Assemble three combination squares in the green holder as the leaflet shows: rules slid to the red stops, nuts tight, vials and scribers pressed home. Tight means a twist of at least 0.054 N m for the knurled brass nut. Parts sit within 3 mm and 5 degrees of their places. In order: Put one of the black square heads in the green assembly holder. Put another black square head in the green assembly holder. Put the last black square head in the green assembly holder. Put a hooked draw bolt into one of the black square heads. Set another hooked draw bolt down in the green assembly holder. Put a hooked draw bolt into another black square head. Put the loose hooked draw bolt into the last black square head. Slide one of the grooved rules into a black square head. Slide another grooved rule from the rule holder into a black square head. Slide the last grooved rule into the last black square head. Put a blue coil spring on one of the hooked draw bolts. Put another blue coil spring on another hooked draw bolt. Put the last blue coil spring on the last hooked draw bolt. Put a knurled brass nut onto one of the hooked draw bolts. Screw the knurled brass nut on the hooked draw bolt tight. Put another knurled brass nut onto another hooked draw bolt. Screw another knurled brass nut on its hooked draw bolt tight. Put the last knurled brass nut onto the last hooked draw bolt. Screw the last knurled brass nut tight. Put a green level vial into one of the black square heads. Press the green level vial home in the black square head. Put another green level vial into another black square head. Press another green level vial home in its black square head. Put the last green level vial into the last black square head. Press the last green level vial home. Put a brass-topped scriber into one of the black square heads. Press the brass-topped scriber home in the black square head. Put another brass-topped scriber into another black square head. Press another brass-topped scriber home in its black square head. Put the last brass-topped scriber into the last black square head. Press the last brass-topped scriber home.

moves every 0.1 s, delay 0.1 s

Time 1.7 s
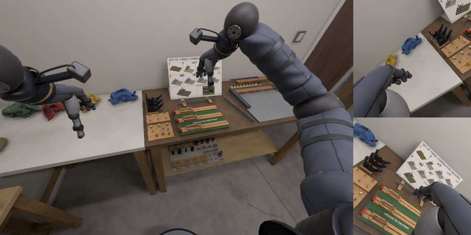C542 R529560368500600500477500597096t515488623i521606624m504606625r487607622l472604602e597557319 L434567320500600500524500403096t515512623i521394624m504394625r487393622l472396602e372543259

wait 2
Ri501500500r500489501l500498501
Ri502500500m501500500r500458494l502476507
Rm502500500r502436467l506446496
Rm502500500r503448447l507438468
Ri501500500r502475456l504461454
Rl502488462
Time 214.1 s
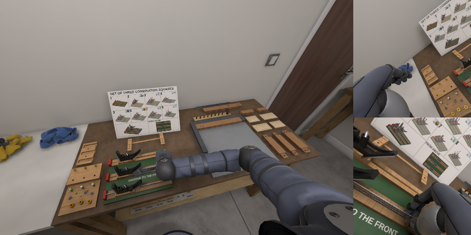C542 R480660332498600508480492598000t514541624i523552626m507553625r490543556l478542551e567609311 L392569287500600500524500403096t515512623i521394624m504394625r487393622l472396602e366555197

R472499493
R470499492
R470499492
R473499492e473501498
R477499493e477499499
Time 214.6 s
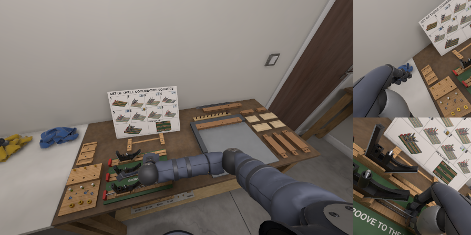C542 R465660328498600508480492598000t514541624i523552626m507553625r490543556l478542551e552611310 L392569287500600500524500403096t515512623i521394624m504394625r487393622l472396602e366555197

R482498495
R487498496
hold
Rt503517493m498492496
R499499499
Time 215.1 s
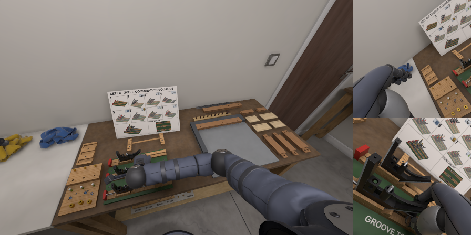C542 R457660326498600508480492598000t514541624i523552626m507553625r490543556l478542551e544611309 L392569287500600500524500403096t515512623i521394624m504394625r487393622l472396602e366555197

hold
Rt503513495i499493497m500494497
Rt501504499i500498499m500498499
Rt500499500i500501500m501501500
Rt500498500i500502500m500502500
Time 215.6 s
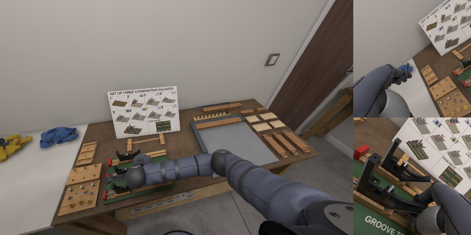C542 R457660326498600508480492598000t514540624i524553626m506553625r490543556l478542551e543611309 L392569287500600500523500403096t515512623i521394624m504394625r487393622l472396602e366555197

Rt500497500i500503500m500503500
Rt500496500i500503500m500504500
Rt500498500i499503500
Rt501499500i499503500m500502500r500499502l500499501
Rt501499500i500502500r500500504l501497503
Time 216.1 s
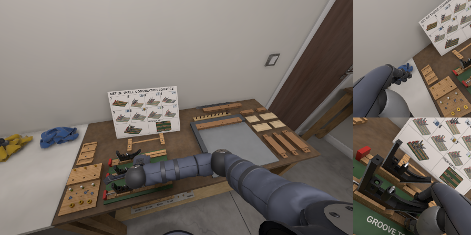C542 R457660326498600508480492598006t513536624i523557626m506558626r490543556l478542551e543611309 L392569287500600500524500403096t515512623i521394624m504394625r487393622l472396602e366555197

Rr500499504l500499504
R502498500r500497504l500499503
R512486503r500497504l500501504
R524473507500501500500r500498504l501499505
R536470510502504501500r500500502e531490511
